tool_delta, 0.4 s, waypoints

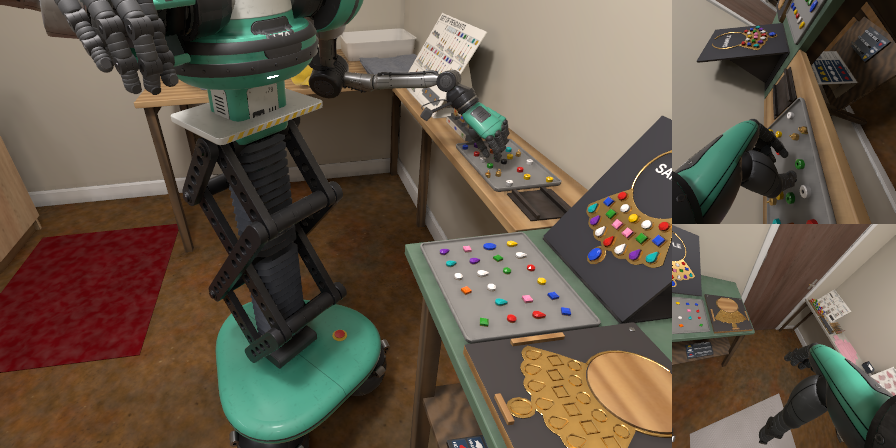R -197 93 429, 0 100 0, 73 0 -69, 96, tips 15 -12 123, 21 106 124, 4 106 125, -13 107 122, -28 104 102. L 383 495 1052, 40 90 15, -44 4 90, 11, tips 15 -28 125, 15 -65 126, 7 -43 74, -10 -40 66, -22 -39 60. Base. Camera 1334, -2 55 84, 100 4 0

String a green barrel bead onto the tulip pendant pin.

R500500500 L511502521500500501500t500500500i500500500m500500500l500500499 B500500500
